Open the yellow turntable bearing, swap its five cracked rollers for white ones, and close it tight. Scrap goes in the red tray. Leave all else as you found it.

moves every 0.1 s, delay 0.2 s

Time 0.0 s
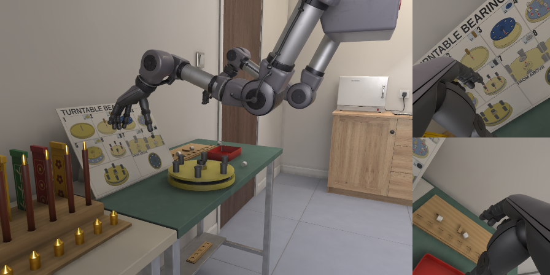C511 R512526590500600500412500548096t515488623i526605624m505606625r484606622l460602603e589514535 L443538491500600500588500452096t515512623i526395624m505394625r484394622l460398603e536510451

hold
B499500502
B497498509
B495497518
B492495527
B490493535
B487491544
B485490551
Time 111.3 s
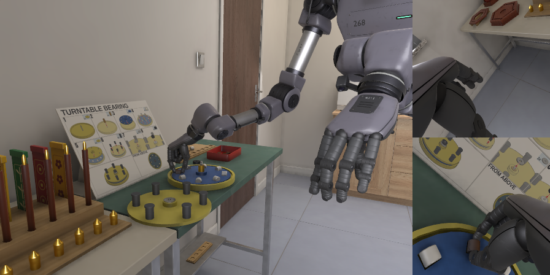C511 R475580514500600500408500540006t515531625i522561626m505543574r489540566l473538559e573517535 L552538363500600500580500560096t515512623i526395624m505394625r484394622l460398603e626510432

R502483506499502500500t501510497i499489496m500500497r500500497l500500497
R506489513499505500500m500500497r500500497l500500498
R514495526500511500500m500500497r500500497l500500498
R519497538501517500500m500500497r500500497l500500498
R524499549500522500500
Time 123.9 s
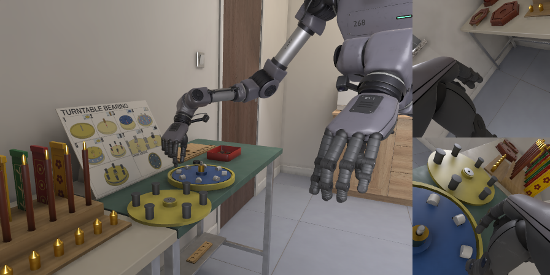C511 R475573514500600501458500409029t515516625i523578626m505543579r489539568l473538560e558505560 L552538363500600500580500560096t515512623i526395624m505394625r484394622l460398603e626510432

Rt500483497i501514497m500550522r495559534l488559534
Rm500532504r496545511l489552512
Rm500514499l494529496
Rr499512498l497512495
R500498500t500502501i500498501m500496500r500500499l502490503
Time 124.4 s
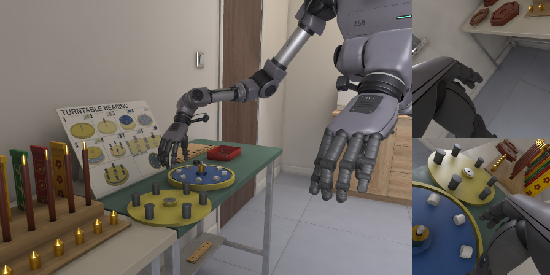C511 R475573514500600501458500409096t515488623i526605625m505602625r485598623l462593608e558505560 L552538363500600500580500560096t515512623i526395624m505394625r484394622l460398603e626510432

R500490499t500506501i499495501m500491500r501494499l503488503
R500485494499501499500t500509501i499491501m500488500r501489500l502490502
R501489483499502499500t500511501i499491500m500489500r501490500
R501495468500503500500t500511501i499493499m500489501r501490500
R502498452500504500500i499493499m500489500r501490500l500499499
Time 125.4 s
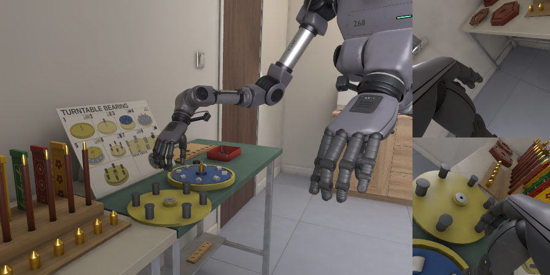C511 R475568485501600500449500414061t515507625i524584626m505583625r486583622l465582609e559510540 L552538363500600500580500560096t515512623i526395624m505394625r484394622l460398603e626510432

R502509442500506501500t500504500i500497500m500498500
R502509451500505501500t500499500i500499500m500499500
R501507467500503501500t500501500
R501505482500502500500i500501500m500501500
R501503492t500501500
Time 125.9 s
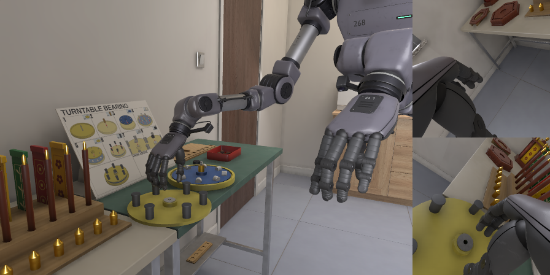C511 R475572457500600500441500419053t515512625i524581626m505581625r486582622l465582609e559508511 L552538363500600500580500560096t515512623i526395624m505394625r484394622l460398603e626510432

hold
hold
hold
hold
R500509501
R500517501
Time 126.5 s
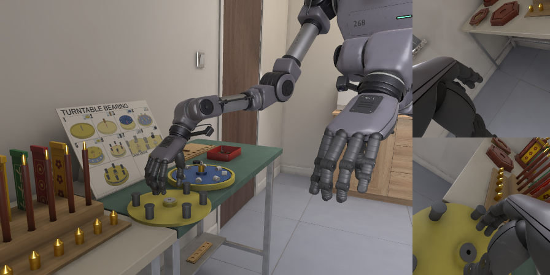C511 R475573452500600500440500420054t515512625i524581626m505581625r486582622l465582609e558506506 L552538363500600500580500560096t515512623i526395624m505394625r484394622l460398603e626510432

R501520501
R500517500
R500514500
R500510500t500502500i500498500m500498500r500498500l501497500
R500506500t500505500i500495500m500495500r500495500l501493500
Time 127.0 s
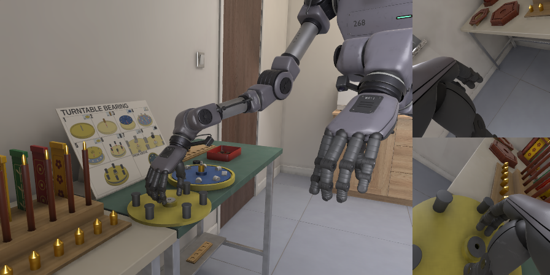C511 R475581452501600500440500420054t515512625i524581626m505581625r486582622l465582609e556504505 L552538363500600500580500560096t515512623i526395624m505394625r484394622l460398603e626510432

R500504500t500508500i499492500m500491500r501492500l502491500
Rt500510500i499490500m500490500r501490500
R500500500t500504500i500499500m500499500r501493500l501496500
Rt501511498i500495499m500498499l501497500
Rt502523494i499489497m500495498
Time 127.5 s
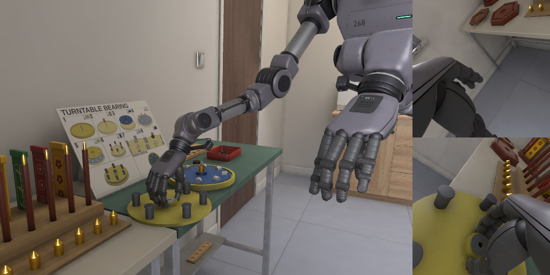C511 R475583452500600500440500420039t515520625i523573626m505574626r487574622l466573609e555503503 L552538363500600500580500560096t515512623i526395624m505394625r484394622l460398603e626510432

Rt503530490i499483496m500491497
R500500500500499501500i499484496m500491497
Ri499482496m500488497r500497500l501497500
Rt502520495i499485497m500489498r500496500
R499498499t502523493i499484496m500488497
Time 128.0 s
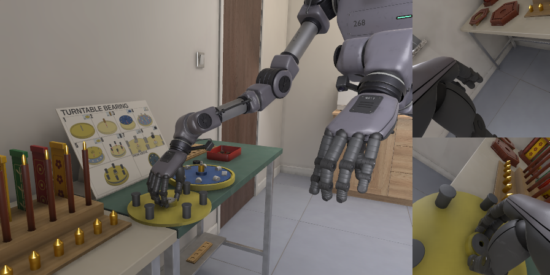C511 R475583453500600500441500420033t515525624i523572625m505574625r487570622l467570609e555503504 L552538363500600500580500560096t515512623i526395624m505394625r484394622l460398603e626510432

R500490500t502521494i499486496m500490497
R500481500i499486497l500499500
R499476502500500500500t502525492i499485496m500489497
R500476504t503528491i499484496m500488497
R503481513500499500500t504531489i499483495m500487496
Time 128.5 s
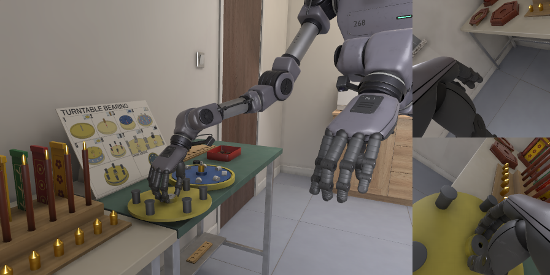C511 R475579453500600500441500420033t515524624i523571625m505573626r488566622l468567609e557505505 L552538363500600500580500560096t515512623i526395624m505394625r484394622l460398603e626510432

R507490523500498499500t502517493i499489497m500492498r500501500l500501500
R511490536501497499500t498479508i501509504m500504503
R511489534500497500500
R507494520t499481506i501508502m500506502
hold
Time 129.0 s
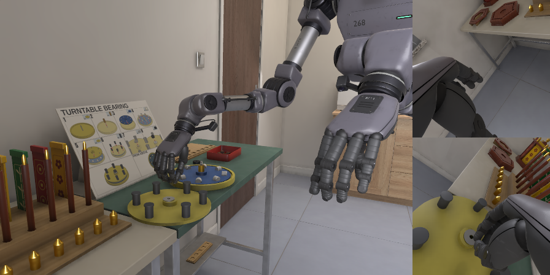C511 R478571461500600500443500418000t516546619i522559623m505561623r487567622l468567609e563511516 L552538363500600500580500560096t515512623i526395624m505394625r484394622l460398603e626510432

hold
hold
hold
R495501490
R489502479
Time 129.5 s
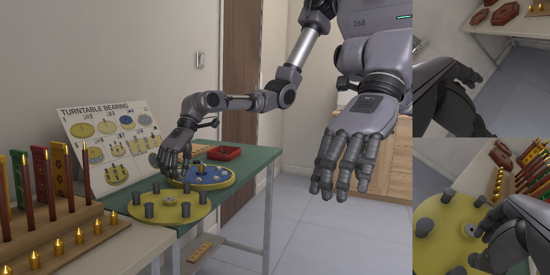C511 R480569466500600500444500417024t515527624i522567625m505567625r487567622l468567609e565513521 L552538363500600500580500560096t515512623i526395624m505394625r484394622l460398603e626510432

R484506470
R482511468
R485514472
R489514479
R495515488
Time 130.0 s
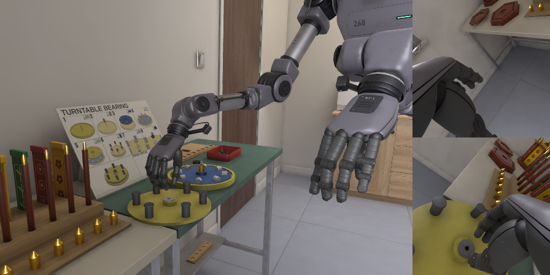C511 R473573454500600500444500417025t515527625i522567625m505567625r487567622l468567609e557506509 L552538363500600500580500560096t515512623i526395624m505394625r484394622l460398603e626510432

R498513495
R499510499
R500507500
R500504500
hold
